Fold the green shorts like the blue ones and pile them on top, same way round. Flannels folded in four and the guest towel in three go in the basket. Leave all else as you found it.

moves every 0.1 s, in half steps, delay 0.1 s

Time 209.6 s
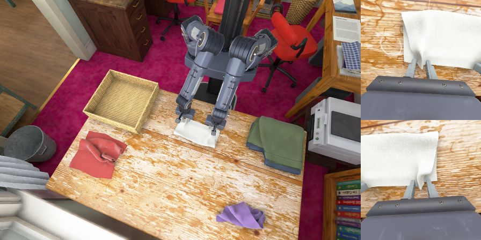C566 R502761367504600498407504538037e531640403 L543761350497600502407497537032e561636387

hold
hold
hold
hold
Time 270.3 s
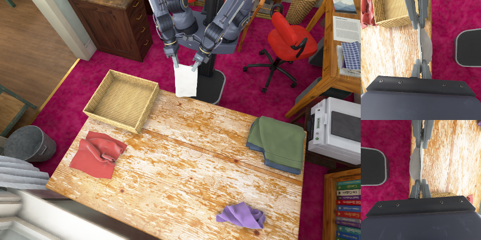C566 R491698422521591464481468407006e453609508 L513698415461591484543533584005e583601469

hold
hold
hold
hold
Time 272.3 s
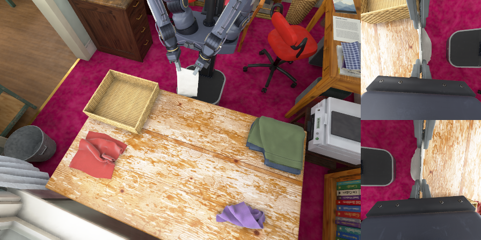C566 R494714429524593472480476405006e451613502 L516714421464593492544524587005e578604463

R486510462506500499500 L488510462506500499500
R485508458506500499500 L487508458506500499500
R485510456504500499500 L487510456504500499500
R484512461504500499500 L486512460504500499500
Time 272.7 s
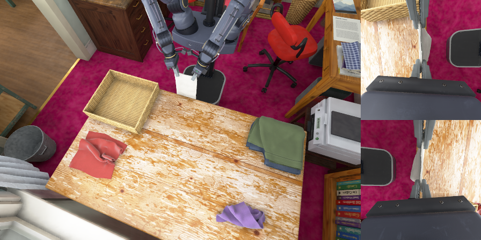C566 R491716420525594475480480404006e449618495 L513716412465594495544521587005e575609457

R485512465504500499500 L487512464504500499500
R487514466504500499500 L489514466503500497500
R490516468 L489514466503500497500
R488516468504500499500 L489516466504500499500
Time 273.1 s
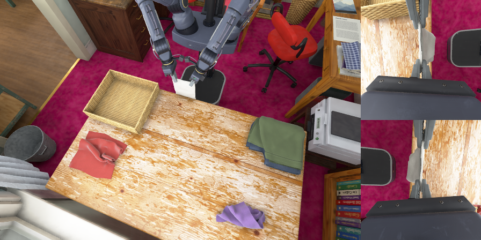C566 R488719412526594478480483403006e448624489 L510719404466594498544518588005e571614451

R488516468 L490518468504500499500
R488518468504502499500 L490520468504500499500e476528477
R488520468504502499500 L490520469504500499500e476530479
R488520470504500499500 L490520469503500497500
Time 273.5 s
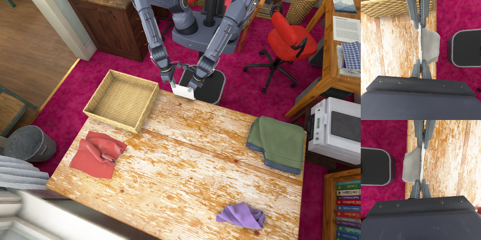C566 R485723404527594481480486403006e448630483 L507722396466594501545515588005e567620445

R491520471504500499500 L493520471503500497500
R491522473 L493522471
R489526474 L491524473502500500500
R490526476500500500500 L492526475
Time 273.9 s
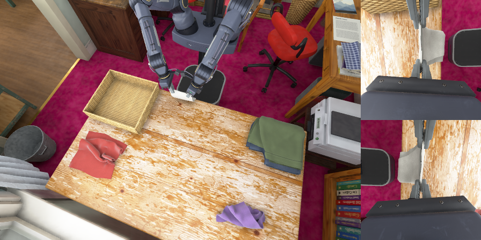C566 R483727398528595483480489403006e448637477 L505727390468595503545513588005e563626441

R490526476 L492526477502498500500
R492528477 L494528477
R492528477502500500500 L494528477
R493526479 L494526477
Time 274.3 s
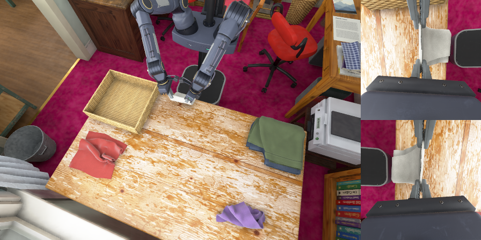C566 R481733392528595484480489403006e449644472 L503732384468595504544511589005e561633436

R491526480 L493526479502500500500
R491524482 L493526481
R493524481 L495524481
R493522481 L495522481
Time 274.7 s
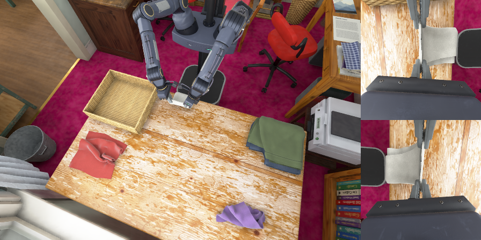C566 R479738388529595484480490403006e450651468 L501738379468595505544511589005e558641433

R494522483 L496522483
R494522485 L496522484
R494520485 L496520484
R496512491 L498514490
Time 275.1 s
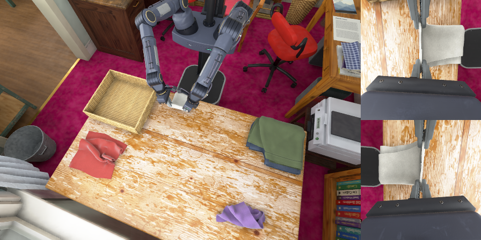C566 R478743384529595484480490403006e452657465 L500742375468595505544511589005e557647430

hold
hold
hold
hold
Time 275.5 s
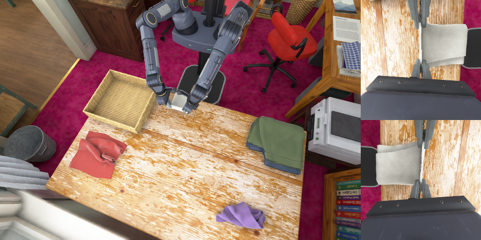C566 R478744383529595484480490403006e452659464 L500744374468595505544511589005e556650429

hold
hold
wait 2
R504484517502500501500 L509484518501500498500
R510468532504500499500 L513466534503500497500
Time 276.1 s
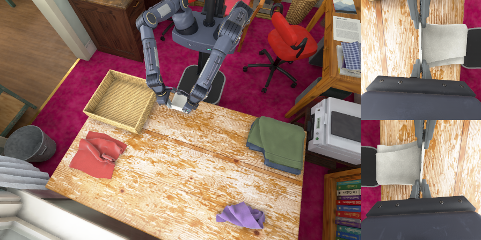C566 R478743384528595485480490403006e452657465 L500743376468595505544510589005e556648430

R513458542506500499500 L515456542505500497500
R513460542506500499500 L515462542
R514462538506500499500 L514464538505502497500
R514462538506500499500 L516462537507502496500
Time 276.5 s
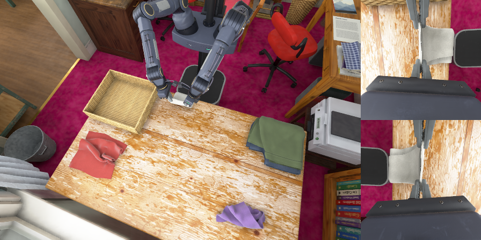C566 R480735391529595487480493402006e450650468 L502735383469595507544508589005e558640433

R514464540506500499500 L516464539507500496500
R514464540506500499500 L514466540506500499500
R512466538508500498500 L514466540508500498500
R512466540510500498500 L514466540509500496500e505470519
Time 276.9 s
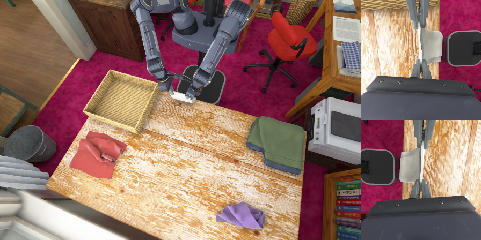C566 R483727399530595491479497402006e449642473 L505727391471595511545503589005e561631437

R514468540510500498500 L516468539511500495500e503474520
R514468540509500496500 L516468539511502495500
R515466542511500495500 L517468541511500495500
R515468542512500497500 L514468540511500495500
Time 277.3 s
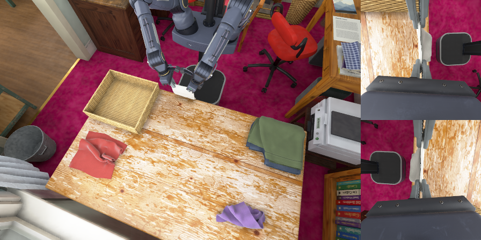C566 R486719408533594499479506402006e448635479 L508719400474595519545494589005e564624443

R514472538512500497500 L514472538511500495500
R513474536512500497500 L516474537511500495500
R513478534511500495500 L515478533512500497500
R513480534511500495500 L512480532512500497500
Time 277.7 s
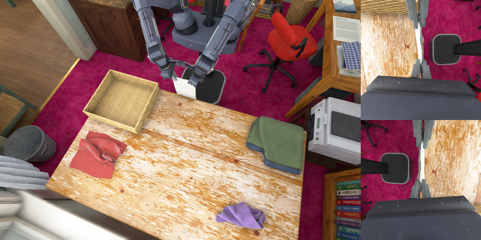C566 R488714414535594505479513403006e449631481 L511714406476594525544487589005e566620445

R510482532512500497490 L512482532511500495500
R509484529510500498500 L512484530511502495500
R511486528511500495500 L511486528511502495500
R511488526511500495500 L511488526511500495500
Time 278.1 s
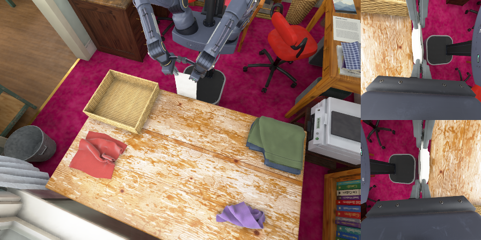C566 R490710420537592512480521404005e448629484 L513710413479592533545479587005e568618447

R508490525512500497500 L510490524511500495500
R508492523510500498500 L510492522510500498500
R506496515506500499500 L506496515506500499500
hold
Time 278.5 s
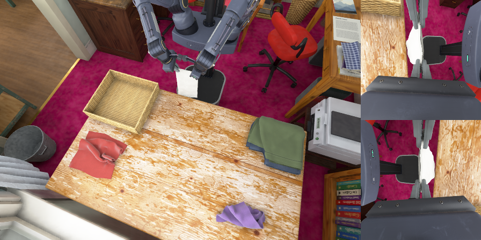C566 R492708425540590518480528406005e448628485 L514708417481590539544472586005e569617448

hold
hold
hold
hold
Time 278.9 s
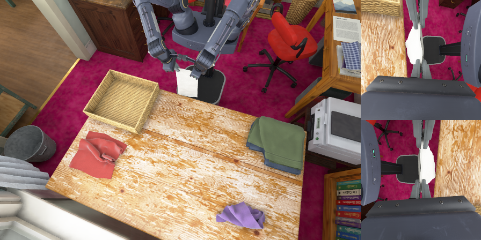C566 R492708425540590519480528406005e448628485 L514708417481590540544472585005e569617448

hold
hold
hold
hold
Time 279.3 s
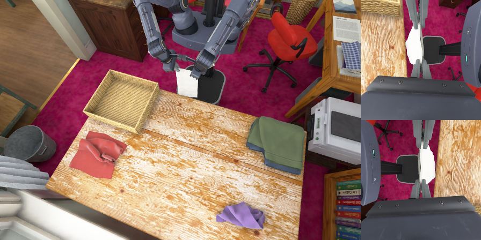C566 R492708425540590519480528406005e448628485 L514708417481590540544472585005e569617448

hold
hold
hold
hold
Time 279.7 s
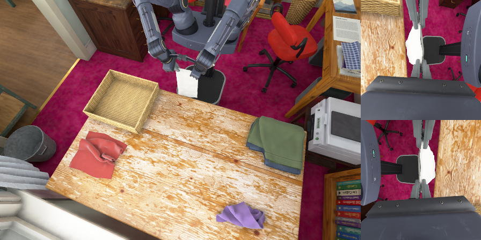C566 R492708425540590519480528406005e448628485 L514708417481590539544472585005e569617448

hold
R496504493502500500500 L498504492
R491506482 L495508481502500500500
R490508476 L494510475
R489510474 L491512473
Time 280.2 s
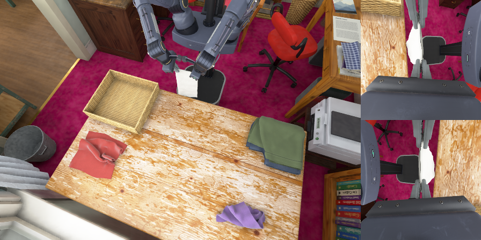C566 R491708423540590519480529406005e448630483 L514708415481590540544471585005e568619446

R490510476 L492512475
R489512474502500500500 L493514473
R491516473 L493514471502500500500
R489518472 L493518471
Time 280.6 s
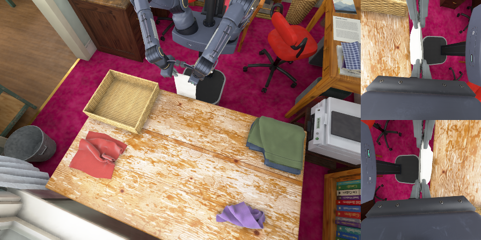C566 R489710417540589520481530406005e449634478 L511710409481589540544471585005e565624442

R489520472502500500500 L491520471
R489522472 L491522471
R489522472 L491522471
R489522472498500500500 L491522471
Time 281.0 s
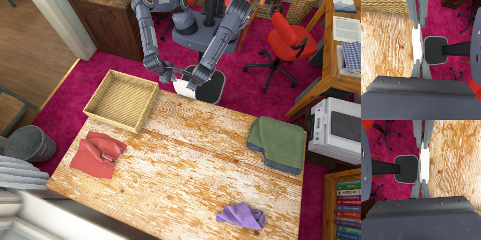C566 R487714411541589521481531407005e451641473 L509714403481589541544470585005e562631438

R492522475 L493522473498500500500
R492522477497500503500 L494522477
R492522477497500503500 L494524477496500501500
R490524476496500501500 L492524477496500501500
